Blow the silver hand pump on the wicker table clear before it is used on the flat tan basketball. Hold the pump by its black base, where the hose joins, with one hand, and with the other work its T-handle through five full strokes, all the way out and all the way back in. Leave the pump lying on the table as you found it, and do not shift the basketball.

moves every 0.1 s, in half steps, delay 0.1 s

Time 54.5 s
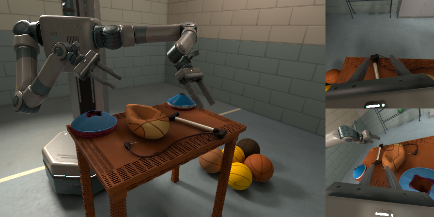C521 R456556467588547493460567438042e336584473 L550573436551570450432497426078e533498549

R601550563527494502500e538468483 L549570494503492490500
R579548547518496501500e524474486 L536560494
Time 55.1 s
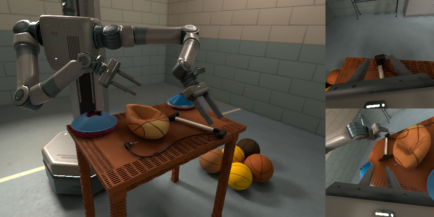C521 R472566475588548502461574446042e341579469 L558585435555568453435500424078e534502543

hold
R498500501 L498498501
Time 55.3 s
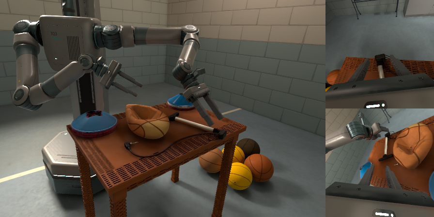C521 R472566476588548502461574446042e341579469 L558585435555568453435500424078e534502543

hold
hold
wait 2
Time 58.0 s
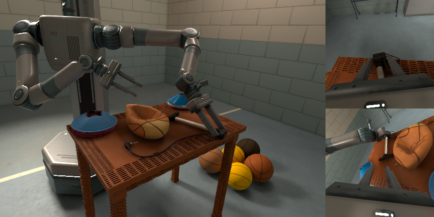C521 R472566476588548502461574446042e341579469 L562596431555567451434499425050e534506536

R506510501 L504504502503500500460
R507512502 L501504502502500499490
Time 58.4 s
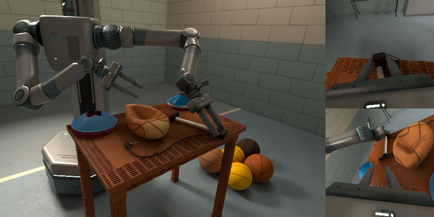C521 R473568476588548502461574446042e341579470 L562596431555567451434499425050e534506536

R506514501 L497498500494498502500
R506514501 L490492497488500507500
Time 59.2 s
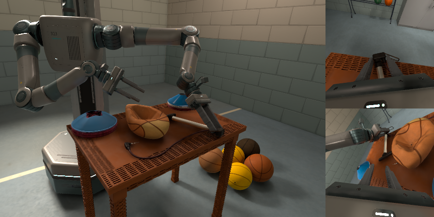C521 R475574476588547502461574445042e341582472 L557593431546562436437473428050e534502544

R500514500 L450478524464500529500e495494555
R500512500 L447478529464500529500e494500563
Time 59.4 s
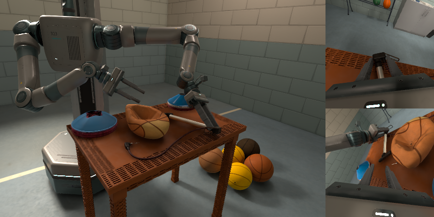C521 R475575476588547502461574445042e340582473 L552591433541558429440459432050e534501548

R498510501 L445480534464500529500e492512567
L447482537466500527500
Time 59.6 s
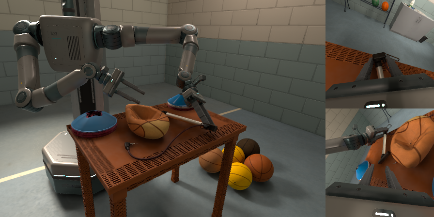C521 R475576475588547502461574445042e340582473 L548589435536554424444448436050e533501553

R498504501 L449486535469500525500
L458488531477500519500
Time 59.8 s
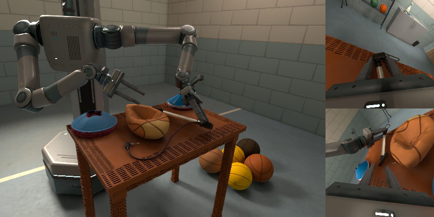C521 R475576476588547502461574445042e340583473 L545588438534551421446441440050e532503558

L469490522483500514500
L479494512
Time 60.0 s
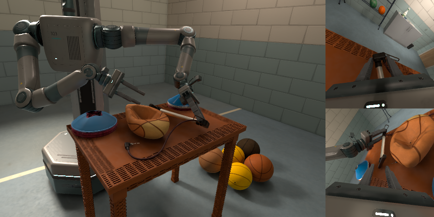C521 R475577475588547502461574445042e340583473 L543588440532548418449436443050e532504562

hold
hold
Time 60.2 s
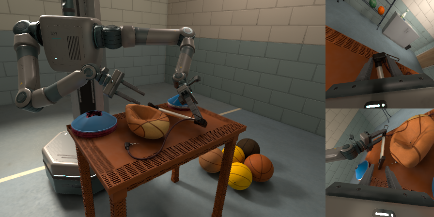C521 R475577475588547502461574445042e340583473 L542588440531547417450434444050e531505563

L497496502498500501500
hold
hold
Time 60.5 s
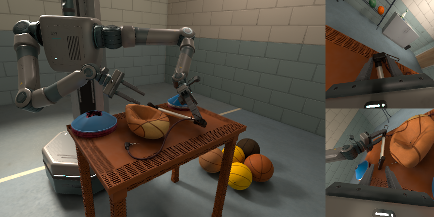C521 R475577475588547502461574445042e340583473 L542588440531547417450433444050e531505563

Re500496497
Re496486485
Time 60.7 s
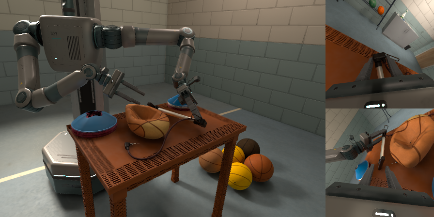C521 R475577475588547502461574445042e340583473 L542588440531547417450433444050e531505563

Re492474471
Re489466460
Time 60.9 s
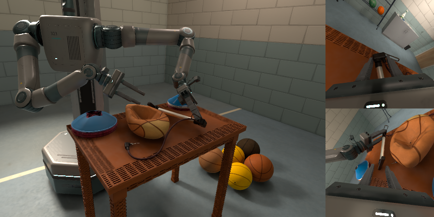C521 R475577475588547502461574445042e339581472 L542588440531547417450433444050e531505563

R501500502e490464459
R510504497502500499500e498470471
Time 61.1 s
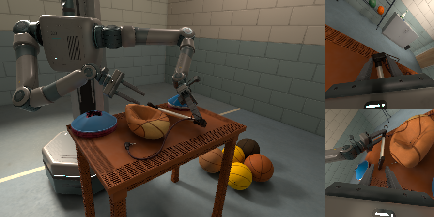C521 R475577475588547501461574445042e338579468 L541588440531547417450433444050e531505563

R523508490503500498500
R538516483506498498500
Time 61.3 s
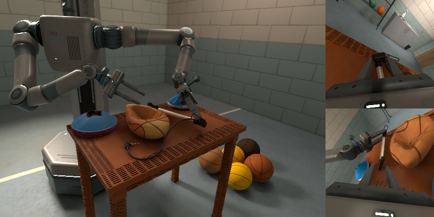C521 R477577475588547502461575446042e338577467 L541588440531546417450433444050e531505563

R549522481508498497500
R553524483e537484501
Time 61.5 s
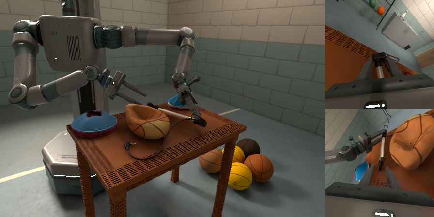C521 R479578474589546503462576447042e340576467 L541588440531546417450433444050e531505563

R550524486e535476495
R542518492e530470489
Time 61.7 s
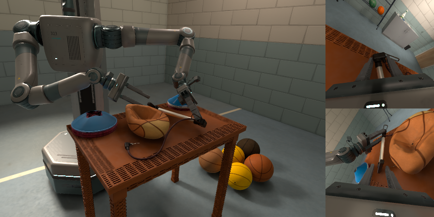C521 R485581472589546504463577448042e343575467 L541588440531547417450433444050e531505563

R533514494e526470487
R523510497500500500500e517472486
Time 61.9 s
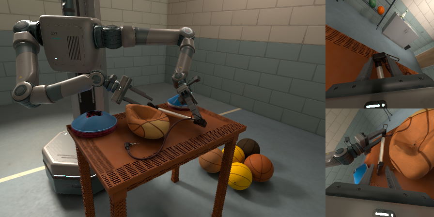C521 R487582471589545504463577448042e345572466 L542588440531547417450433444050e531505563

R516506500e513478487
hold
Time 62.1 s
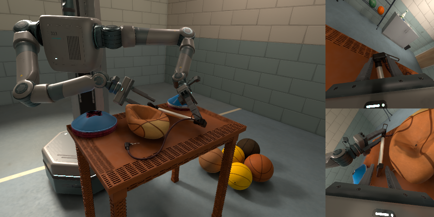C521 R489583471589545504463577448042e346570465 L541588440531547417450433444050e531505563

hold
hold
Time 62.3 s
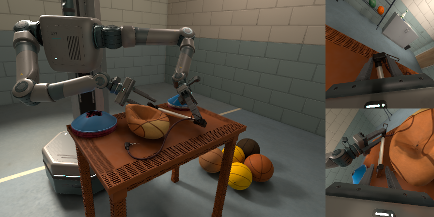C521 R490584471589546504463577448042e346570464 L541588440531547417450433444050e531505563

R498498501500500500460
R498498501500500500460
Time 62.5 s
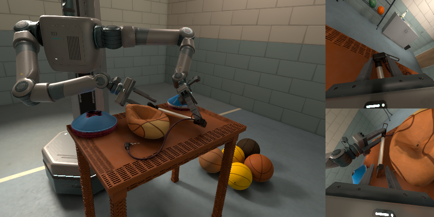C521 R490584471589546504463577448042e346569464 L541588440531547417450433444050e531505563

R498498501500500500463
hold
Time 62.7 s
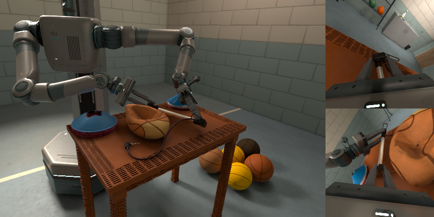C521 R490584471589546504463577448017e346569464 L542588440531546417451433444050e531505564

R498492501 L498492501
R497482502 L498482501
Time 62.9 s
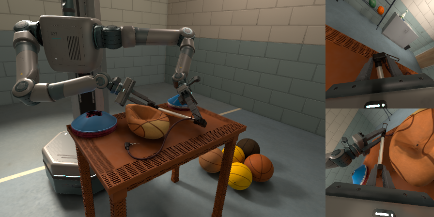C521 R490584471589546504463577448017e346569464 L542587440531546417450433444050e531505564

R489472509 L500472503
R466468525 L500468503
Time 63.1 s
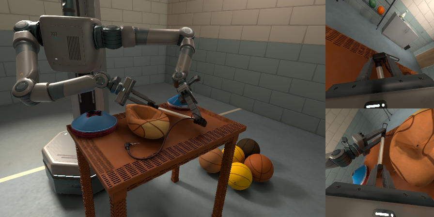C521 R490582471589546504463577448017e346569464 L541586440530547417451433444050e531504564

R440472543 L500472503
R407480563e433538502 L501480502
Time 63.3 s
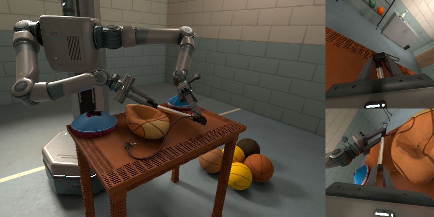C521 R485580475589546504462577448018e344570464 L541584440530547417450433445050e531503565

R387488580e417548507
R373492588e409554514
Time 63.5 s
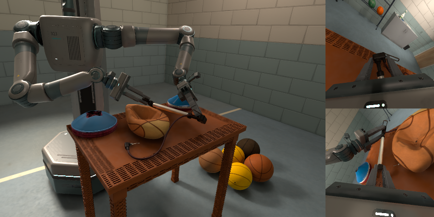C521 R478579479589546504462577448018e338574464 L541583440530546417450433445050e531502565

R368494592e408556519
R368496592e411552522
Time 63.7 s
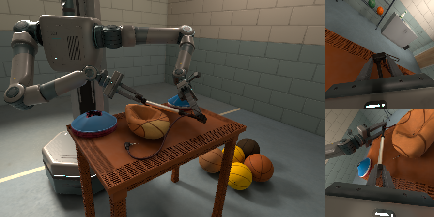C521 R466579487589546503462577448018e331579466 L541583440530547417450433445050e531502565

R378496587e417546525
R398496574e432536521
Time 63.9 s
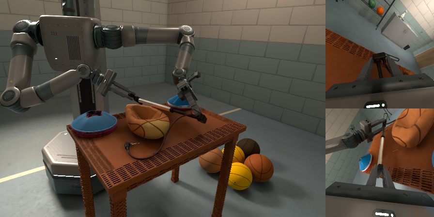C521 R459579492589546503462577448018e325583468 L541583440530547417450433445050e531502565

R424496555
R453496534
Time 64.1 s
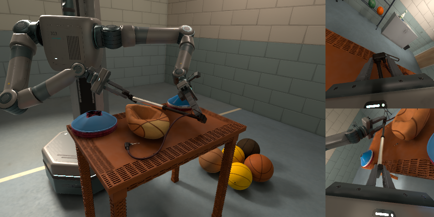C521 R451578497589546503462577448018e320585470 L540583441529547417450433445050e531502565

hold
hold
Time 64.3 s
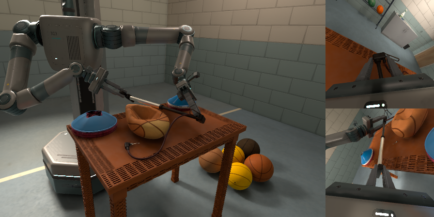C521 R451579498589546503462577448018e319586470 L539583441529548417450433445050e531502566

hold
hold
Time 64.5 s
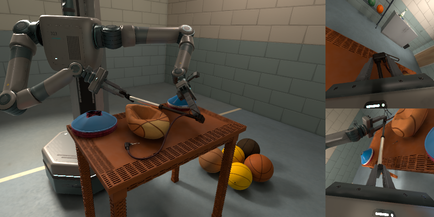C521 R450579498589546503462577448018e319586471 L539583441529548417450433445050e531502566

hold
Re492488486
Re490474472
Re489462460
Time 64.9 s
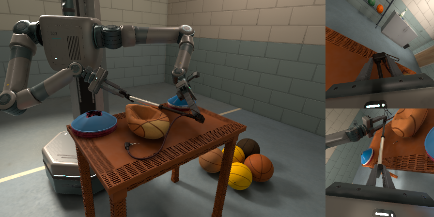C521 R450579498589546503462577448018e319585469 L539583441529548417450433445050e531502566

R489496509e491458456
R504496499e502470470
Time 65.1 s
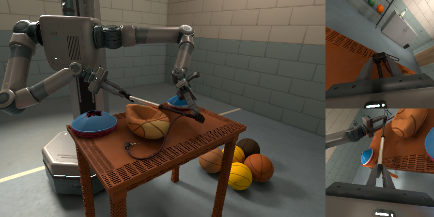C521 R450579498589546503462577448018e319582466 L539583441529548417451433445050e531502566

R524496486
R557496462
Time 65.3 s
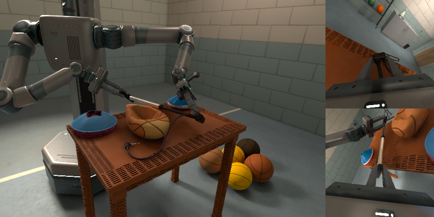C521 R452579497589545504463577448018e319581465 L540583441530547417451433444050e531502566

R590498439
R617498420e580446472
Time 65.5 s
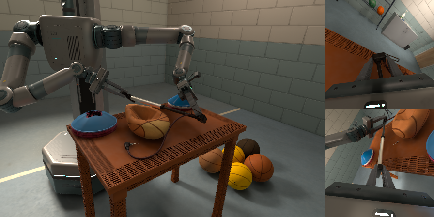C521 R457578494589545504463577448018e323579464 L542583440531547417451433444050e531502565

R628500414e590436472
R631498411e595432475
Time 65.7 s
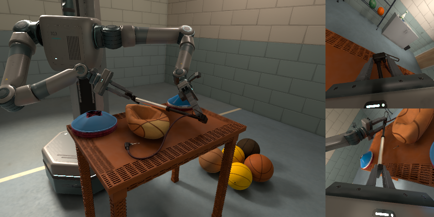C521 R467579487589545505463577448018e329574461 L542583440531547417451433444050e531502565

R630498410e598430481
R625498413e598432488
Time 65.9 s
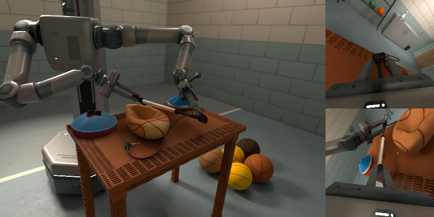C521 R477579480589546506464577448018e336569459 L542583440531546417451433444050e531502565

R616498418e594426489
R593498434e578432492
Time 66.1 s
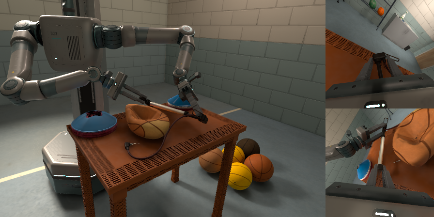C521 R486579474589546506464577448018e343563458 L542583440531547417451433444050e531502565

R565496453e558438490
R520496484e521468491
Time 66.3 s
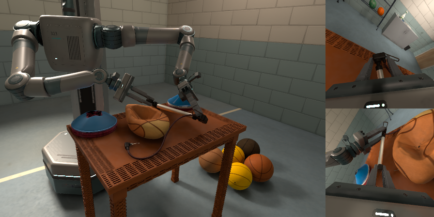C521 R491579471589546506464577448018e348558457 L543583440532546417451433444050e531502565

R484496505e491498495
R443496538e457536501
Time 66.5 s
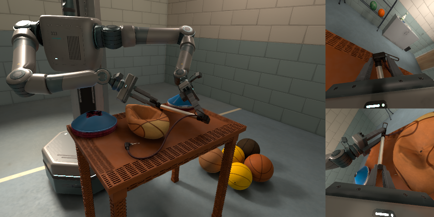C521 R492579470588546506463577448018e348556456 L543583439532546417451433444050e531503564

R410496564e431558506
R382496583e412570508
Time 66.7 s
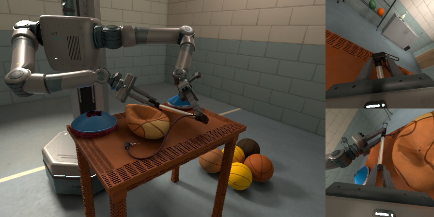C521 R487579473588546504462577448018e344559456 L541583440530546417450433445050e531502565

R369494589e403570510
R366494591e404566515
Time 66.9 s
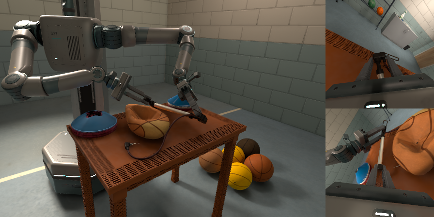C521 R480579478589546504462577448018e337565457 L541583440530546417450433445050e531502565

R367494593e407560518
R368494592e412556521
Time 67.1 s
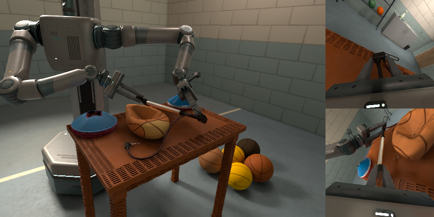C521 R467579487589546504462577448018e329570459 L541583440530547417451433444050e531502565

R376496588e418550522
R396496572e434538519
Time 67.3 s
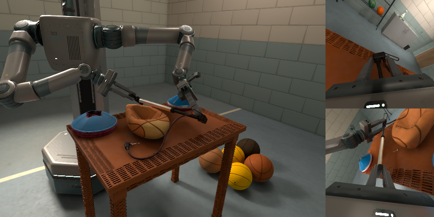C521 R457578494589546503462577448018e323575461 L541583440530547417451433444050e531502565

R425496554e453526515
R472496522e481506502
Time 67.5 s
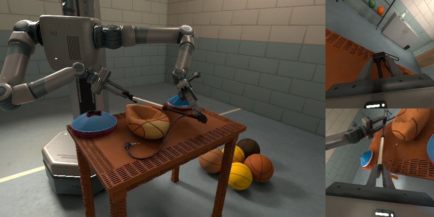C521 R452578497589546503462577448018e319577462 L540583440530547417451433444050e531502565

R510498500e507492492
R552496469e533472481
